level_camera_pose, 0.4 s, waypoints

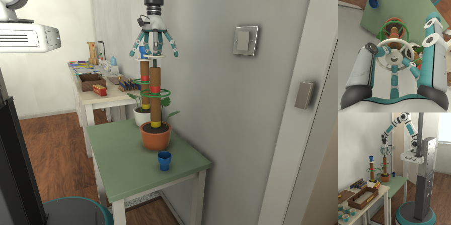R -62 64 883, 0 100 0, -17 0 99, 38, tips 0 -27 146, 95 -31 143, 15 21 146, -16 22 147, -89 -29 145. Camera 510, 0 36 93, 100 -1 0
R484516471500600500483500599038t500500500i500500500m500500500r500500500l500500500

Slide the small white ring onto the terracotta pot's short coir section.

R484517471501600500483500598023t500512495m495491496r507490495
